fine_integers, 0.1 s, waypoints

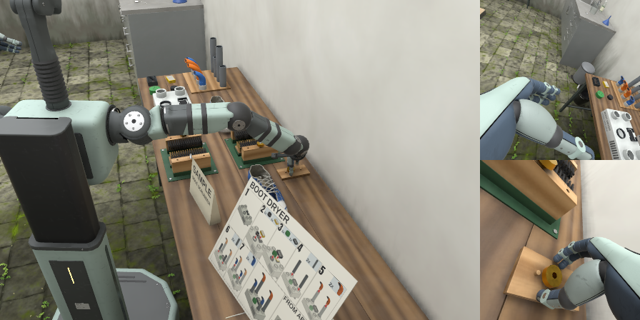R 309 -713 27, 0 0 -100, 100 -7 0, 44, tips 12 11 105, 20 68 105, 6 67 106, -8 34 56. L 479 311 450, 36 -84 -42, -77 -52 38, 81, tips 13 10 103, 18 -89 104, 3 -89 105, -11 -90 102. Base. Camera -941 -535 967, 81 1 -59, 2 -100 1
30894,-71338,2686,-22951,-21427,-49,4368,1211,1114,10458,2002,6772,10509,554,6713,10564,-832,3385,5558,47866,31081,44962,19971,-7767,9603,8060,1261,1028,10332,1775,-8898,10427,337,-8947,10526,-1056,-9014,10208,0,0,0

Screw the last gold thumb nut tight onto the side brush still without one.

30980,-71215,2772,-23056,-21321,-58,4402,1222,1083,10460,2000,6791,10510,551,6723,10563,-829,3402,5441,47826,31087,44978,19961,-7767,9616,8060,1260,1028,10332,1775,-8898,10428,337,-8947,10526,-1056,-9014,10208,0,2,0
